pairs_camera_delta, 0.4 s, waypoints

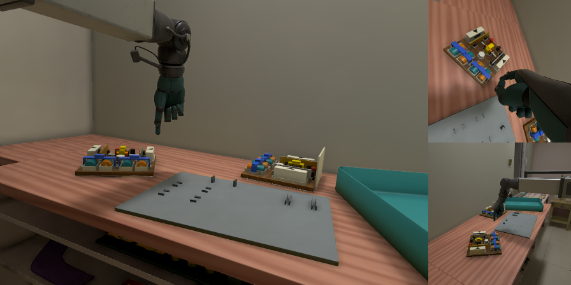R -128 -38 708, 6 98 -16, -26 17 95, 0, tips 33 78 94, 29 110 116, 5 29 74, -8 26 69, -19 29 64. Base. Camera 244, 6 -98 -18

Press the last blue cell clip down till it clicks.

done
